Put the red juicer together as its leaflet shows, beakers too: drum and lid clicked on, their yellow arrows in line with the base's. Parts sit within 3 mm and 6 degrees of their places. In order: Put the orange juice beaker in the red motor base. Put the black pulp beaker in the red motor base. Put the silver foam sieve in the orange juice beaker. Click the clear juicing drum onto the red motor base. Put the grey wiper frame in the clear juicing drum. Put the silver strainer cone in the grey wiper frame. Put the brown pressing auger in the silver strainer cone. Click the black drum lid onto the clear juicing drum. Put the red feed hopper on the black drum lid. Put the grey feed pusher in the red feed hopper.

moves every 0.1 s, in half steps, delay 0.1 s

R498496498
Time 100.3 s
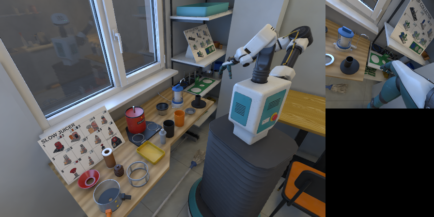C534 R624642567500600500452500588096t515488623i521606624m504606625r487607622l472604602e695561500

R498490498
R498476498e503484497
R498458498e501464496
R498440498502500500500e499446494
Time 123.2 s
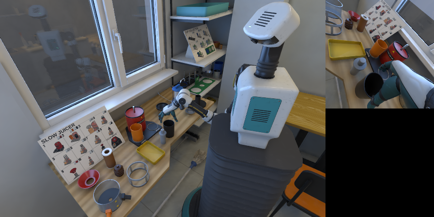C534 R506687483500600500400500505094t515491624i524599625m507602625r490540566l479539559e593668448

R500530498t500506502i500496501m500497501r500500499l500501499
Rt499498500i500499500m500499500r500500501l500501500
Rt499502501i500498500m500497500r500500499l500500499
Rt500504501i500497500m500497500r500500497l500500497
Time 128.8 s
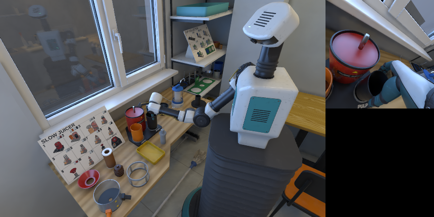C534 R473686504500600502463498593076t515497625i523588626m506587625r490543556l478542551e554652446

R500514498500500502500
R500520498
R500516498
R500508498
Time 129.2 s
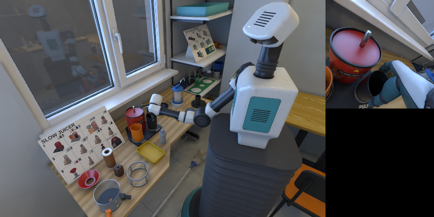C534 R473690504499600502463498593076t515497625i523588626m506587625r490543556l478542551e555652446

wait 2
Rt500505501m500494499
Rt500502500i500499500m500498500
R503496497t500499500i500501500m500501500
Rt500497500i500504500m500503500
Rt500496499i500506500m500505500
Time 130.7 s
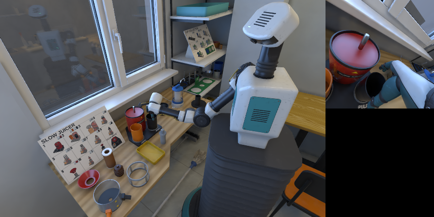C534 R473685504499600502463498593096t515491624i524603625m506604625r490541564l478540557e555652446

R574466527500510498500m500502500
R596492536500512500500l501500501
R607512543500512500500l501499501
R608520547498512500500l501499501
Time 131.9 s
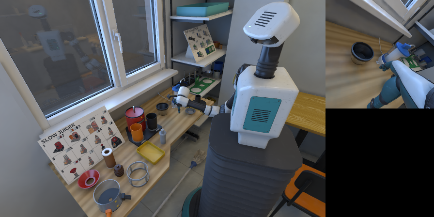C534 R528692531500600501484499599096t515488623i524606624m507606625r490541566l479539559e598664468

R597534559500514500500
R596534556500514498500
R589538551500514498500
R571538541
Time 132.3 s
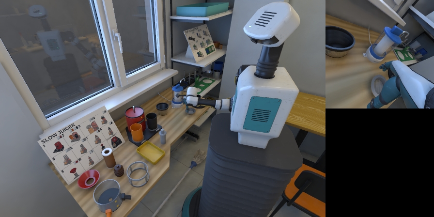C534 R544699541500600500493500600096t515488623i524606624m507606625r490541566l479539559e619658481

R545532527500504500500
R522516513
R503502503
hold
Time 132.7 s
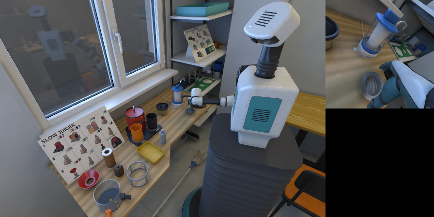C534 R555705548500600500497500600096t515488623i524606624m507606625r490541566l479539559e628652486

hold
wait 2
R498498500
R496498499
hold
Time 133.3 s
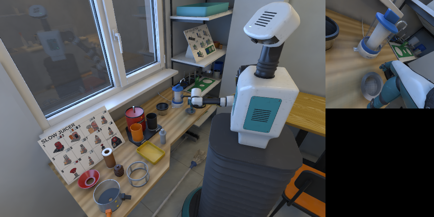C534 R554705548500600500497500600096t515488623i524606624m507606625r490541566l479539559e628652486

hold
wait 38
R498512498
R498526498
R498536498
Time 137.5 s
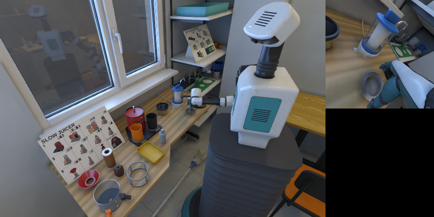C534 R554706548500600500497500600096t515488623i524606624m507606625r490541566l479539559e627653485

R498532500
R498522500
hold
hold
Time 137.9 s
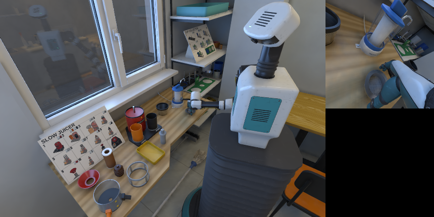C534 R554712548500600500497500600096t515488623i524606624m507606625r490541566l479539559e625656482

Rt500510501i500493501m500495500
Ri500491501
Rt500508501i500493501m500495500
Rt500506500i500495500m500495500
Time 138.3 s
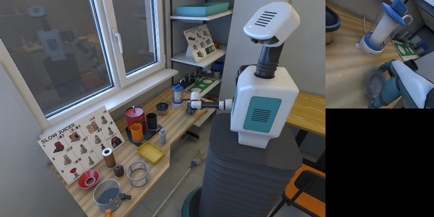C534 R554713548500600500497500600090t515496624i524599625m506602625r490541566l479539559e624656482

Rt500502500i500499500m500495500
Rm500495500
Rt500503501i500498501m500499500
Rt500509501i500495501m500499500r500500499
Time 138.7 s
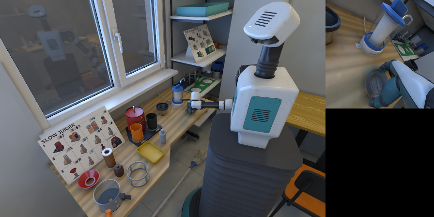C534 R554713548500600500497500600085t515497624i524597625m506598625r490541566l479539559e624656482

Rt500514501i500494501m500497500r500500497l500500497
Rt500515501i499493501m500494500
Ri499492501r500500497
Rr500500497l501501498
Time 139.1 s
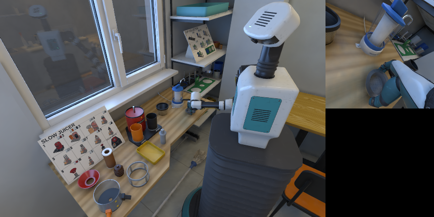C534 R554713548500600500497500600083t515499624i524597625m506598625r490541564l479540557e625656482

Rl501501498
Rr500500497l501501498
Rl500500498
Rr500501497l500500498
R500488498
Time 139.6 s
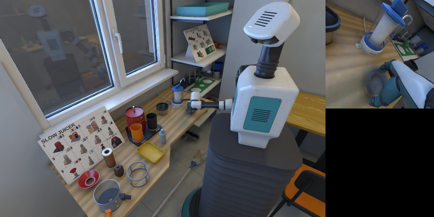C534 R554713548500600500497500600083t515499624i524597625m506598625r490541560l479541554e625656482

R500470498r500501498l500501498
R498454498
R498448498t501513501r499501498
R498458498
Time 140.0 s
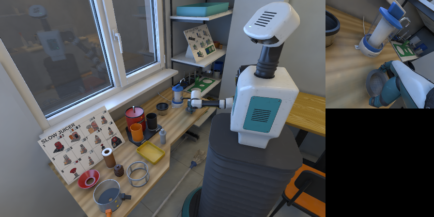C534 R554708548500600500497500600083t515499624i524597625m506598625r490542557l479541551e626654484

R500476498
hold
hold
R498496500
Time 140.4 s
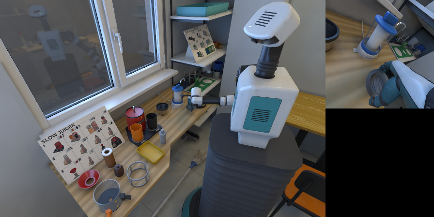C534 R554703548500600500497500600083t515499624i524596625m506598625r490542556l478542551e628652486

hold
hold
hold
R498496500
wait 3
R500462500500488500500
R497430497500476500500
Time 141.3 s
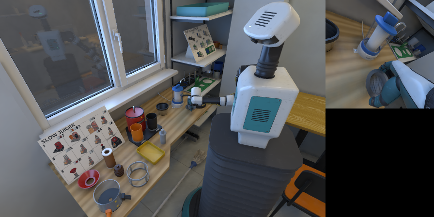C534 R554703548500600500496500600083t515499624i524596625m506598625r490542556l478542551e628652486

R475408482500468500500
R452416467500468500500
R435430459500464500500
R433450458500460500500
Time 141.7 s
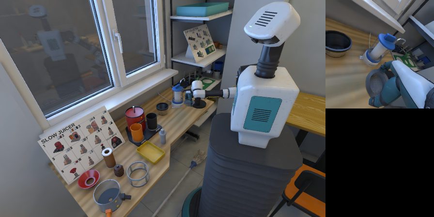C534 R549687544500600501476499597083t515499624i524596625m506598625r490542556l478542551e633642495

R432464456500458500500
R427470453500458500500
R418470447500458500500
R410470443500458500500
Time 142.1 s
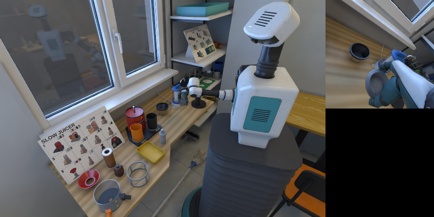C534 R535680536500600501450500587083t515499624i524596625m506598625r490542556l478542551e625648493

R405470438500458502500
R404470435500458502500
R404470435500458500500
R402470433500458500500
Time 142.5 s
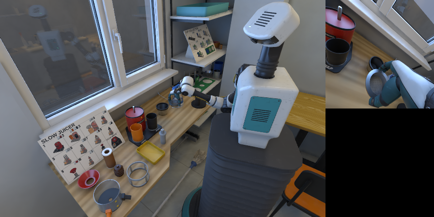C534 R517675524499600500428500569083t515499624i524596625m506598625r490542556l478542551e606658482

R403470431500458500500
R407470432500458500500
R409472432500458500500
R411472433500458502500
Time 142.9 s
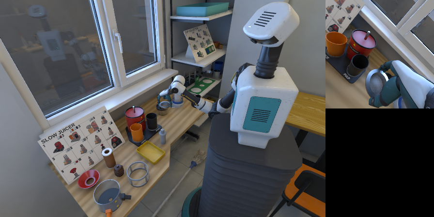C534 R498670511500600500411500546083t515499624i524596625m506598625r490542556l478542551e584661470

R409472430500458502500
R409472430502458502500
R409472428502458500500
R413474429500458500500
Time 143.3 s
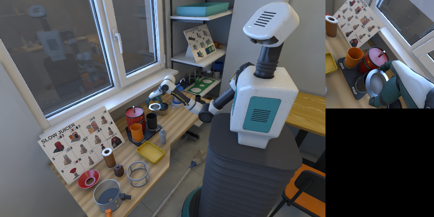C534 R480665498500600500402500519083t515499624i524596625m506598625r490542556l478542551e566656461

R417476432500458502500
R422480435500458502500
R431486441500458502500
R436490447500458502500
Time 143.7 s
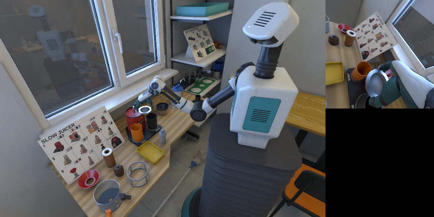C534 R464662486500600500400500491083t515499624i524596625m506598625r490542556l478542551e552648455

R436500447500460502500
R436512447500462500500
R448546456500462500500
R467574472498462502500
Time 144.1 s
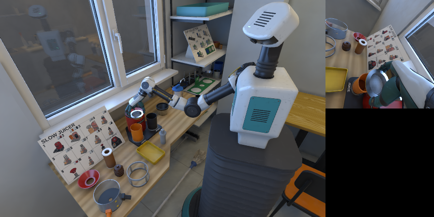C534 R452663476500600499407500464083t515499624i524596625m506598625r490542556l478542551e542639453

R488586489498470502500
R498568498500480502500
R502540498
hold
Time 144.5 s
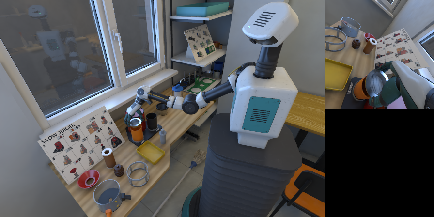C534 R449679473500600498415499448083t515499624i524596625m506598625r490542556l478542551e539635456

R503500497500500500500
hold
hold
R500508498
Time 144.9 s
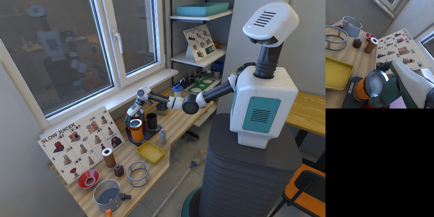C534 R449680473500600498415499447083t515499624i524596625m506598625r490542556l478542551e539635456

R503518497
R503526497
R503524497502500500500
R503522497
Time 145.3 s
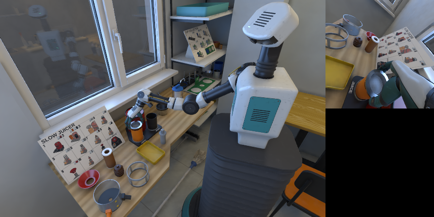C534 R449684473500600498415499447083t515499624i524596625m506598625r490542556l478542551e540635456

R503518497
R500512498
hold
hold
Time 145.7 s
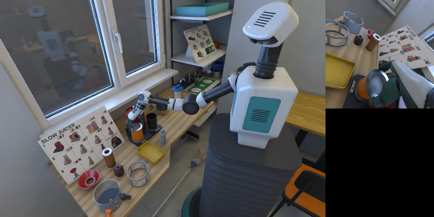C534 R449687473500600499415500447083t515499624i524596625m506598625r490542556l478542551e540635456

hold
R503496497t501507501i499497501m500497501
Rt500499500i500499500m500499500
Rt500498500i500502500m500502500
R500496498t500496500i500504500m500504500
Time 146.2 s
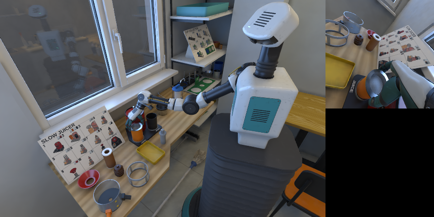C534 R449687473500600499415500447085t515498624i524597625m506598625r490542556l478542551e540635456

Rt500490498i500508499m500509500r500499502l500499502
Rm500507500r501497503l501497503
Rt500494499m500503500r500499506l501498505
Rr500500504
